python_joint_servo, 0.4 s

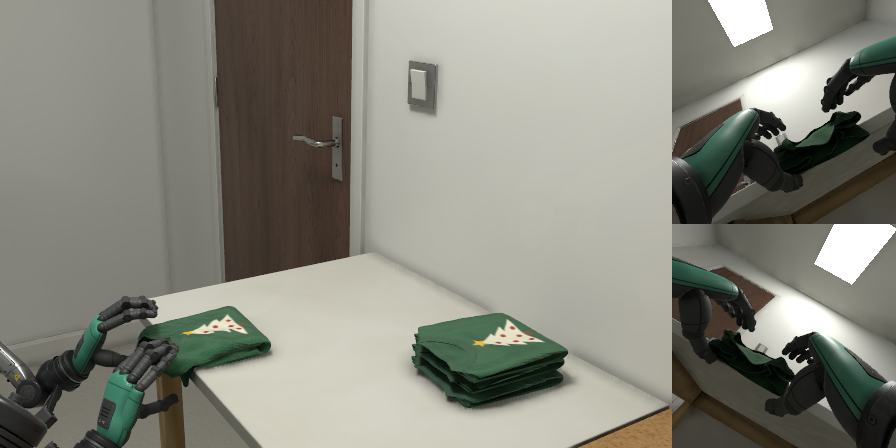R joints 65 29 -114 78 -87 -91 140, 553 -49 -6, 95 31 1, -4 10 99, 76, tips 15 1 124, 21 92 126, 4 92 125, -12 93 122, -28 94 108. L joints 46 35 -83 82 -107 -73 141, 562 61 11, 95 -31 0, 3 10 -99, 75, tips 15 -2 124, 21 -92 125, 4 -92 125, -12 -93 122, -28 -94 107. Torso joints 184. Base. Camera 250 -1135 593, 47 83 -30, 87 -49 1
right.servo_j([1.130, 0.509, -1.986, 1.369, -1.522, -1.589, 2.448])
right.gripper.move(0.076)
right.move_thumb(0.015, 0.001, 0.124)
right.move_index(0.021, 0.092, 0.126)
right.move_middle(0.004, 0.092, 0.125)
right.move_ring(-0.012, 0.093, 0.122)
right.move_little(-0.028, 0.094, 0.108)
left.servo_j([0.801, 0.611, -1.448, 1.440, -1.865, -1.278, 2.467])
left.gripper.move(0.075)
left.move_thumb(0.015, -0.002, 0.124)
left.move_index(0.021, -0.092, 0.125)
left.move_middle(0.004, -0.092, 0.125)
left.move_ring(-0.012, -0.093, 0.122)
left.move_little(-0.028, -0.094, 0.107)
torso.move(0.184)
base.move(0.000, 0.000, 0.000)

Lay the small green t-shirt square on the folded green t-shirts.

right.move_middle(0.004, 0.091, 0.125)
left.servo_j([0.799, 0.635, -1.442, 1.491, -1.857, -1.266, 2.441])
left.gripper.move(0.076)
